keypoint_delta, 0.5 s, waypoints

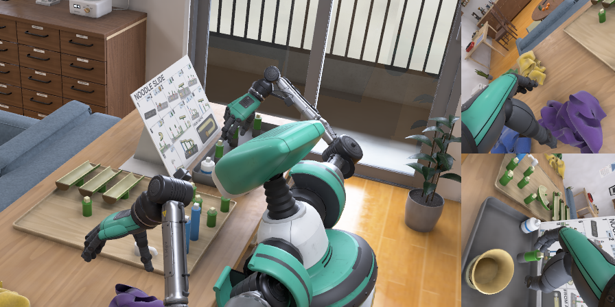R 89 859 1731, -20 97 17, -68 -1 -73, 54, tips 15 12 124, 24 81 125, 7 81 125, -10 40 66, -22 39 60. L -151 769 962, 0 100 0, 94 0 -33, 96, tips 15 12 123, 21 -106 124, 4 -106 125, -13 -107 122, -28 -104 102. Base. Camera 975, 4 47 88, 100 -9 0

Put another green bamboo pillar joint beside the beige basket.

R420515342487506486560507440t500499500i500500500m500500500r500500500l501500499 L500500500 B500500500
